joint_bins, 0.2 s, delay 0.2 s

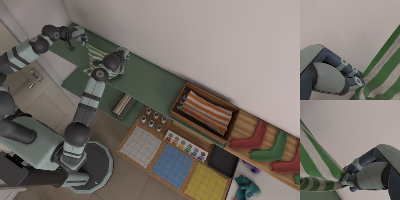R joints 165 12 20 70 16 -45 -23, 588 -172 722, 24 7 -97, 93 26 25, 0, tips 10 38 105, 18 41 105, 3 42 107, -10 38 102. L joints 162 -2 30 66 33 -42 -12, 588 66 713, 24 -2 -97, -97 8 -24, 0, tips 14 -30 106, 18 -42 105, 3 -39 105, -11 -38 102. Torso joints 839. Base. Camera 160 -536 1431, 39 17 -91, 51 -86 6

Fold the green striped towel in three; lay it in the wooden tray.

128 128 128 128 128 128 128 0 128 128 128 128 128 128 128 128 128 128 128 128 127 124 129 125 129 127 130 0 130 113 119 127 137 124 128 133 125 128 128 128 128 128 128 128
